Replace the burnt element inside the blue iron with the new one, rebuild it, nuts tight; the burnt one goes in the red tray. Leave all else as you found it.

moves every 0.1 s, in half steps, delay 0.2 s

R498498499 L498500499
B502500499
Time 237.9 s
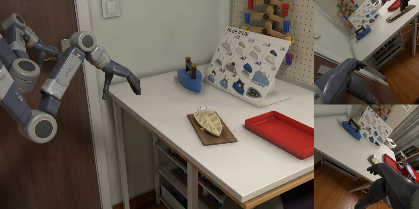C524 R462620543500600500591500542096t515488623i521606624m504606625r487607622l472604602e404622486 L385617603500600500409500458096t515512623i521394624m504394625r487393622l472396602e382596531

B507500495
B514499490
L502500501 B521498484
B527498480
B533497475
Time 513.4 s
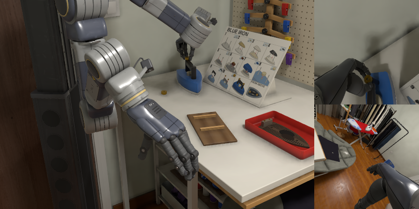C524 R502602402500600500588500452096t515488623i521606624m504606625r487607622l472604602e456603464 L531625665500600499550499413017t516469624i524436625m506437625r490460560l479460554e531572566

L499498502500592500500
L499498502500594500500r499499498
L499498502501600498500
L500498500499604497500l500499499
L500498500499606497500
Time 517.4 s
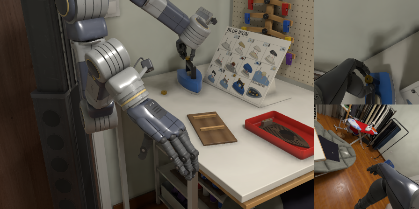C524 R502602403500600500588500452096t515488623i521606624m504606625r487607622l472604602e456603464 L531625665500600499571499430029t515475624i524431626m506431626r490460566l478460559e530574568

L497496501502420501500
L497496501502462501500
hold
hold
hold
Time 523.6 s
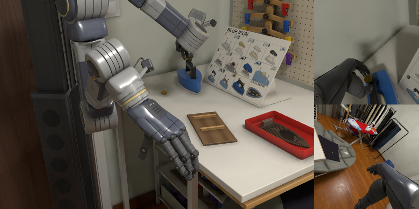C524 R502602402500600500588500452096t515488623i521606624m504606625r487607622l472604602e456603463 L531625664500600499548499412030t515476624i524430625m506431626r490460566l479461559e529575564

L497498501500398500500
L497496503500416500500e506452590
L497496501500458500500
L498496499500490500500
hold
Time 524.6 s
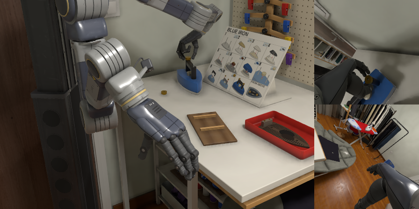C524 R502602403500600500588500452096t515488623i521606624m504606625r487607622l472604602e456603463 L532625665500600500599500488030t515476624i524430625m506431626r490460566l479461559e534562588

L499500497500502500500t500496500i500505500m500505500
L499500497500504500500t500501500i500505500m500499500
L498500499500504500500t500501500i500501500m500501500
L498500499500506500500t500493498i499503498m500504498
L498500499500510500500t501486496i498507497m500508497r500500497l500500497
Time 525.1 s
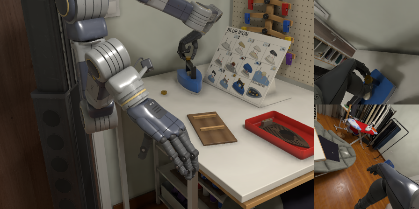C524 R502602403500600500588500452096t515488623i521606624m504606625r487607622l472604602e456603463 L531625665500600500599500487021t515473624i524436626m506436626r490460566l479461559e534562588

L498500499500520500500t501487497i499506498
L499500497501552498500t501487497i499507499r500500497
L501500498501586498500t501486496i499508498m499507497r500500497l501499498e492540412
L501500498500602500500t501484495i499509497m499508497r500500497l501499498
L501500498500604500500t501482495i498510497m499509497l501499498
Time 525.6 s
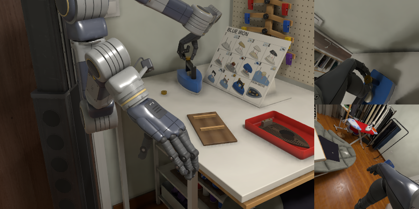C524 R502602403500600500588500452096t515488623i521606624m504606625r487607622l472604602e456603463 L531625665500600499594500465019t515471624i524437625m507437625r490460563l479461556e533566580

L500500500500598500500t501482494i498511496m500510496r500500497l500500498e476534442
L498500499500592500500l500500498
L498500499501590498500r500499497l500500498
L498500499501588498500
L498498499500590500500
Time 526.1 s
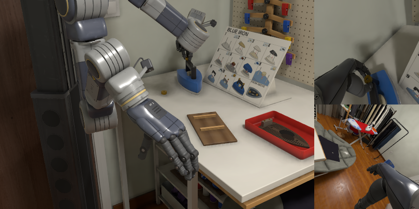C524 R502602403500600500588500452096t515488623i521606624m504606625r487607622l472604602e456603463 L531625665500600499528499404018t515470624i523437625m506438625r490460559l479460553e527576562

L500498500500596500500r499499499l500499499
L500498500501604498500
L501498498501606498500e468518576
L501498498501606498500t501481494i499510497m499508497r500498499
L501498498499606497500
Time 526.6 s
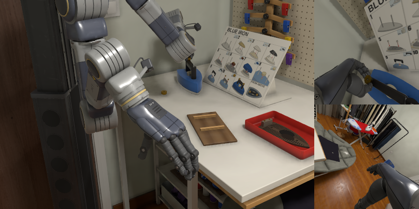C524 R502602403500600500588500452096t515488623i521606624m504606625r487607622l472604602e456603463 L531625665499600500442499418018t515471624i523437625m506438625r490459557l478459551e516587571

L501498498499606497500e489474601
L498498499501606498500
L498498499501606498500
L499498497500606500500
L499498497500596500500
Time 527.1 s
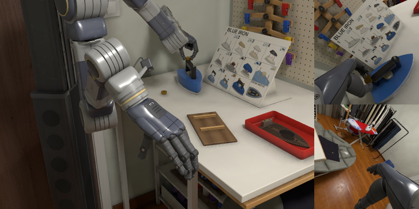C524 R502602403500600500588500452096t515488623i521606624m504606625r487607622l472604602e456603463 L532625665500600500400500506018t515471624i524437625m505439625r490457556l478459551e511583596

L498498499500556500500
hold
hold
hold
hold
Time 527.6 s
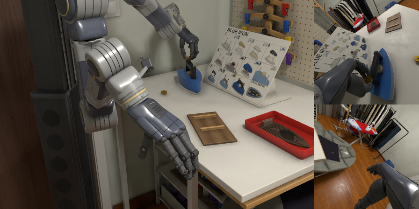C524 R502602403500600500588500452096t515488623i521606624m504606625r487607622l472604602e456603463 L532625665500600500425500566018t515471624i524437625m505439625r490457556l478459551e507576611

hold
L499496497
hold
L499496497
hold
Lt500481494
Lt500482494i498509497
Lt500491498i499504499m500504499
L499496497501498498500t501500500i500499500m500499500
L499494497501494498500t500502500i500498500m500498500
L499496497500492500500t500502500i500497500m500497500
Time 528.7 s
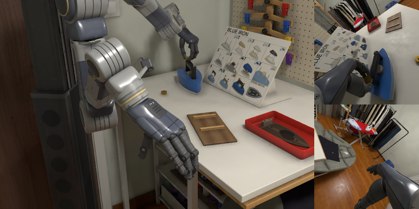C524 R502602403500600500588500452096t515488623i521606624m504606625r487607622l472604602e456603464 L532625665500600500424500565019t515471624i524437625m505438625r490457556l478459551e507576611

L498498499500484500500t500503500i500496500m500496500e509502490
L498498499500474500500
L499498497500448500500
L499498497500418500500m500498500r500500501l500500501
L497498497500402500500m500498500r500502503l500500502
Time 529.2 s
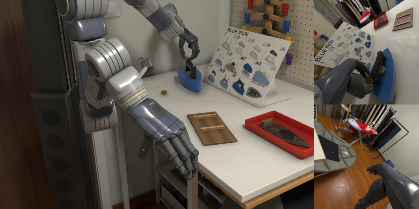C524 R502602403500600500588500452096t515488623i521606624m504606625r487607622l472604602e456603464 L532625665500600500413500550027t515475624i524432625m505434625r490457556l478459551e508577608

L497498497500398500500i500499500r500503504l500501503e520532410
L496498499500398500500m501498500r500503504
L498498499499398502500r500501506l501503504e513520405
L498498499499398502500l501502503
L498500499500398500500l501501503e518500414
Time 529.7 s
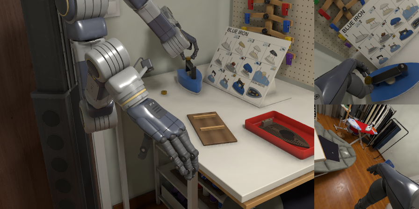C524 R502602403500600500588500452096t515488623i521606624m504606625r487607622l472604602e456603464 L532625665500600500409500459030t515476624i524431625m506431625r490460560l478460554e513586586

L498500499502398501500r500500502
L501498498500400500500r500500502l500500502
L500498500500404500500
L502500501499408502500
L503500499499410502500l500500501
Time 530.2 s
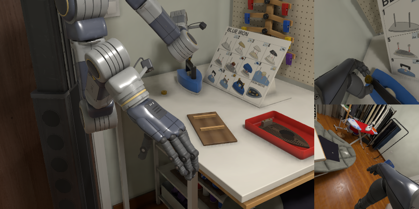C524 R502602403500600500588500452096t515488623i521606624m504606625r487607622l472604602e456603464 L531625665500600500482500402030t515476624i524431625m506430625r490460566l479461558e519585565

L503500499499410502500
L499498502499406502500
L499496502500402500500
L499496502500398500500
L497498501500396500500e522446599
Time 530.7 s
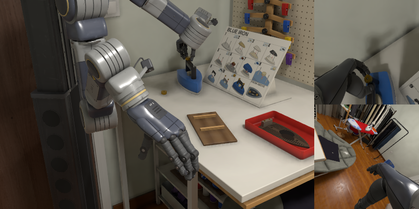C524 R502602402500600500588500452096t515488623i521606624m504606625r487607622l472604602e456603464 L532625665500600499564500424030t515476624i524431625m506430625r490460566l478461559e530573566

L497498503500404500500
L497496501500442500500
L496496499500480500500
hold
hold
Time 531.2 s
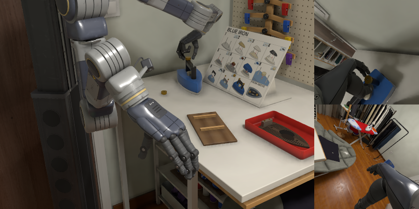C524 R502602403500600500588500452096t515488623i521606624m504606625r487607622l472604602e456603464 L532625665500600500599500488030t515476624i524431625m506430625r490460566l478461559e534562588

hold
L500500500500500500500
L497500501t500496500i500504500m500505500
L497498501500502500500
Lt500496500i500504500m500505500
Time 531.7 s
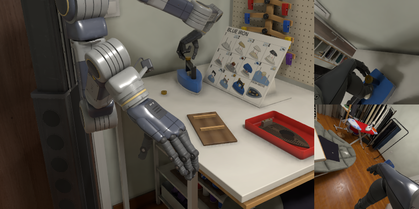C524 R502602403500600500588500452096t515488623i521606624m504606625r487607622l472604602e456603464 L532625665500600500599500489030t515476624i524431625m506431625r490460566l478461559e534561588

L498500499500502500500t500496500i500505500m500502500
L498500499500504500500m500500499
L498500499501506498500t500501500i499500500m500501500
L498500499501508498500t500493498i499502499m500505498r500500499l500499499
L498500499500512500500t501485496i499506498m500509498r500500497l501500497
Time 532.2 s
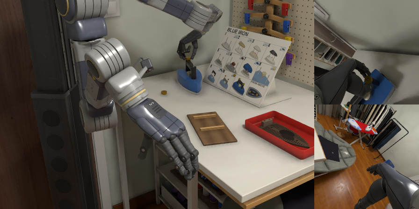C524 R502602403500600500588500452096t515488623i521606624m504606625r487607622l472604602e456603464 L532625665500600500599500486021t515472624i524436626m506434625r490460566l478461559e534562588

L498502499500538500500t501486496l501499497
L499502497500574500500t501486496i499507498m499508497r500500497e499534422
L499500497500596500500t500485495m499509496r500500497l501499497
L499500497500604500500t500483495i499507498m499510496r500500497
L496502499500604500500t499482494i499509497m500511496r500500497e464552432
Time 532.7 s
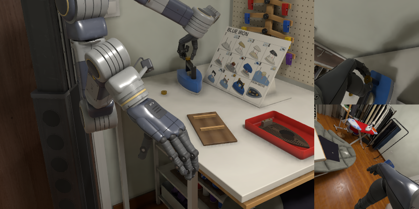C524 R502602403500600500588500452096t515488623i521606624m504606625r487607622l472604602e456603464 L532625665500600499585500447018t517469624i524437625m506436625r490460563l479460556e534566578

L496500499500598500500t499481494r500500497l500500498e457552455
L496500499500594500500l500500498
L496500501501592498500r500499497l500500498
L497500501501592498500
L497500501501598498500
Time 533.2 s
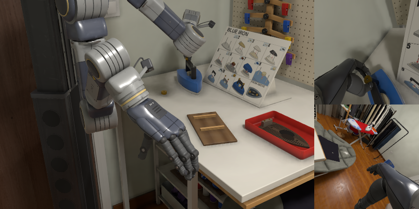C524 R502602403500600500588500452096t515488623i521606624m504606625r487607622l472604602e456603464 L532625665499600499508499400017t517469624i524438625m506436625r490460559l479460553e525579562

L497500501501604498500r499499499l500499499
L497500501501606498500
L497500501501606498500e482500586
L497500501499606497500t498480493i498507498m500510496r500498499l500499499
L499498502499606497500
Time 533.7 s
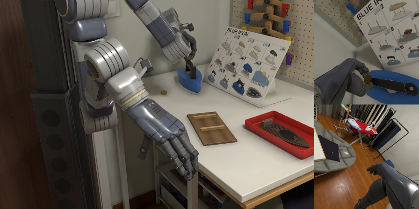C524 R501602402500600500588500452096t515488623i521606624m504606625r487607622l472604602e456603464 L532625665499600500423499436017t517470624i524439625m506437625r490459557l479459551e513589574

L499498504499608497500
L499498504499608497500e486460598
L499498502501606498500
L499498502501600498500
L497498501498566499500
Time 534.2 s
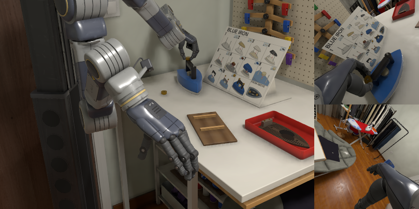C524 R501602403500600500588500452096t515488623i521606624m504606625r487607622l472604602e456603463 L531625665499600500405499531017t517470624i523438625m506437625r490457556l478458550e510582600

hold
Lt497481493
hold
Lt497484495i499506498m500508497
Lt499494498i500502499m500503499
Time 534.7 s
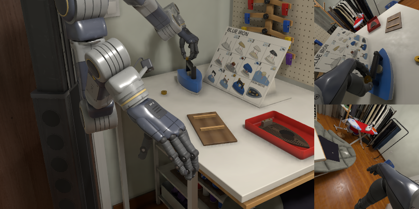C524 R502602403500600500588500452096t515488623i521606624m504606625r487607622l472604602e456603463 L531625665500600500424499565017t516470624i523438625m506437625r490457556l478458550e507576611

L500498500500496500500t500501500i500499500m500499500
L500496500500492500500t500502500i500498500m500498500
L498496499498490499500t500503500i500497500m500497500
L496498499498482499500t500503500i500496500m500496500
L496498499500466500500t500503500m500497500
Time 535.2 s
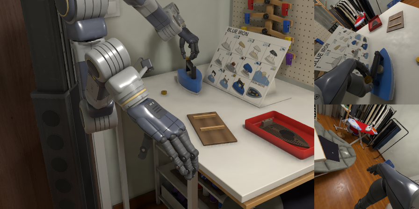C524 R502602403500600500588500452096t515488623i521606624m504606625r487607622l472604602e456603463 L532625665500600500422499563022t517472624i524436625m506434625r490457556l478458550e507576611

L498498499500438500500i500497500r500501502l500501501
L499498497500412500500t499501500m500499500r500503503l500502505e523534427
L497498497500400500500r500502506l500501504
L497498497500398500500i500499500r500501504l501502504
L498498499500398500500t499501500l501501504e511528403
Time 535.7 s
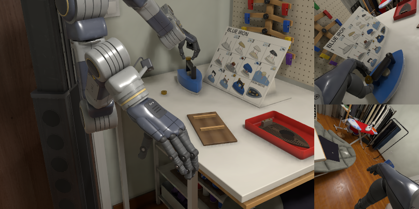C524 R501602403500600500588500452096t515488623i521606624m504606625r487607622l472604602e456603463 L532625665500600500401500511029t516475624i524432625m506431625r490459558l478460553e510582600

L498498499500398500500r500500502l501501504
L496500499500398500500r500500502l500500504e509512409
L498500499499398502500r500500502l500500502
L500498500499400502500r500500502e530482430
L501498498502402501500r500500502
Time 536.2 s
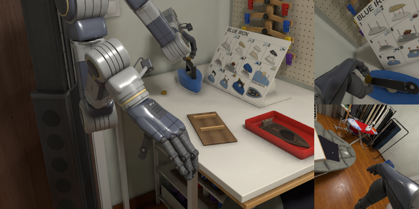C524 R502602403500600500588500452096t515488623i521606624m504606625r487607622l472604602e456603464 L531625665500600499436500423030t515476624i524431625m506431625r490459563l479461559e513589575

L501500498500404500500r500500502
L503500499499406502500
L502500501499406502500
L502498501499406502500
L500498500497404501500
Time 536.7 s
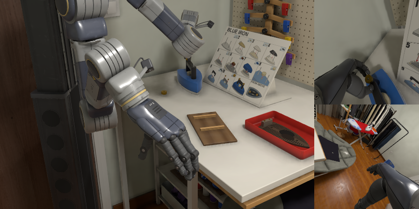C524 R502602403500600500588500452096t515488623i521606624m504606625r487607622l472604602e456603464 L531625665500600500522500403030t515476624i524431625m506431625r490459566l478461559e524580562

L499496502500400500500
L499496504502398501500
L497498501500396500500
L496496501500416500500e509450591
L496496501500458500500
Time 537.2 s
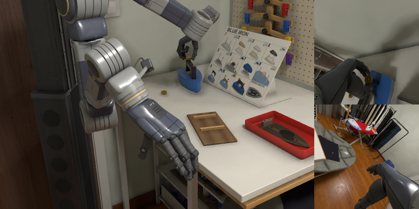C524 R502602403500600500588500452096t515488623i521606624m504606625r487607622l472604602e456603464 L532625665500600500592500461030t515476624i524431625m506431625r490459566l478461559e532569576

L498498499
L499498497500500500500
hold
hold
hold
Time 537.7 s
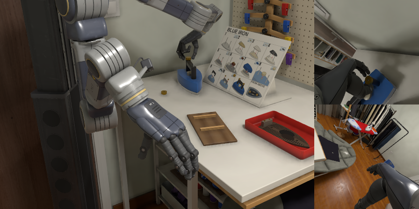C524 R502602403500600500588500452096t515488623i521606624m504606625r487607622l472604602e456603464 L532625665500600500599500489030t515476624i524431625m506431625r490459566l478461559e533562588

hold
L498502499
hold
hold
hold
Lt500496500i500504500m500505500
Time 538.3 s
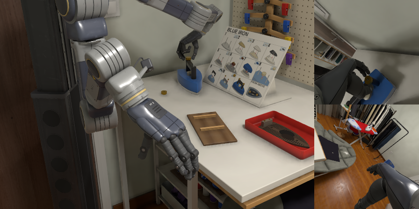C524 R502602403500600500588500452096t515488623i521606624m504606625r487607622l472604602e456603464 L532625665500600500599500488030t515476624i524431625m506431625r490459566l478461559e533562589

L496498499500502500500
Lm500505500
L499498497500502500500t500501500i500504500m500505500
L499498497500504500500i500504500m500505500
L498498499500506500500m500503500
L499498497501512498500i500504500m500500499
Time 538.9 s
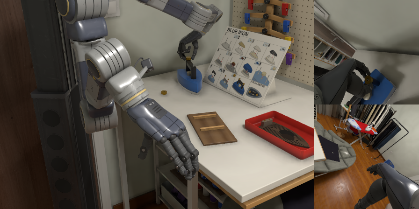C524 R502602403500600500588500452096t515488623i521606624m504606625r487607622l472604602e456603464 L532625665499600500599500487023t516474624i524436625m506437626r490459566l478461559e533562588

L499498497501522498500i500504500
L501500498500554500500t500492499i499503499m500505498
L501500498500588500500t501486497i499505498m500508498r500500497l501500497e491542414
L501498498501604498500t501483496i498508497m499510497
L501498498500606500500t501483495i498510497m499510496r500500497
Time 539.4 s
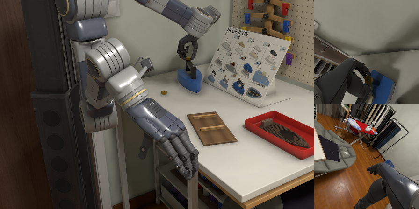C524 R502602403500600500588500452096t515488623i521606624m504606625r487607622l472604602e456603464 L531625665500600499590500456020t516473624i524437626m506438625r490459566l479461559e533566581

L501498498500598500500t500482494i498512496m499511495r500500497l501499497
L501498498500592500500
L499498497501590498500r500500497
L499496497501588498500r500500497l500500498
L499496497501590498500
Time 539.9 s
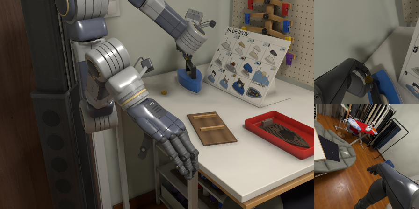C524 R502602403500600500588500452096t515488623i521606624m504606625r487607622l472604602e456603464 L532625665499600499518499402017t517471624i524437625m506440625r490460561l479460555e526577563

L499498497501598498500
L499496497501604498500t498483495r500499498l500499498e462528562
L499496497501608498500
L499498497499608497500e482498591
L497496495499606497500t497483494i498511496r499499499l500499499
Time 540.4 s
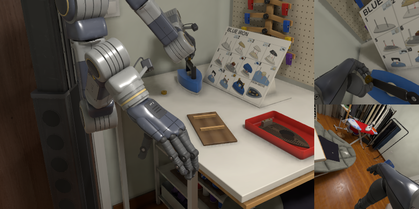C524 R502602403500600500588500452096t515488623i521606624m504606625r487607622l472604602e456603464 L532625666499600500433499426017t517471624i524438625m505440625r490459558l479460552e516587571

L497496495499606497500
L497496497498608499500e486466600
L497496497500608500500t496483495i498510497r500498499
L497496497501606498500
L495494496499592497500t494483494m501508496
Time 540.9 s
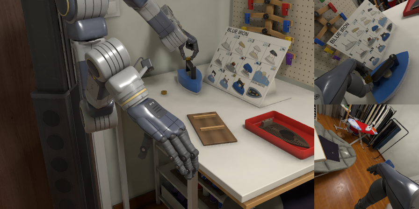C524 R502602403500600500588500452096t515488623i521606624m504606625r487607622l472604602e456603464 L532625665499600500402499518017t518471624i524438625m505441625r490458556l478458551e511583597

L493496496498552499500
L493496496500516500500t492483494
hold
hold
hold
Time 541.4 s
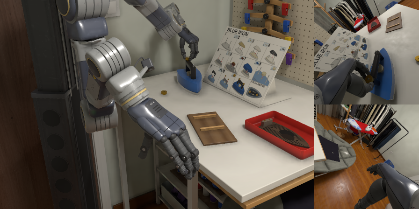C524 R502602403500600500588500452096t515488623i521606624m504606625r487607622l472604602e456603463 L532625666500600500424500566017t519471624i524437626m506441624r490457556l478458551e507576612

Lt490483494
Lt493489497i499508498m500505498
Lt498497500i500502500m500501500
L497494497t500501500i500499500m500499500
Lt500502500i500498500m500498500
L499492497t500503499i500497499m500497499
L499478497t499505499i500494499m500494499r500501501l500500501
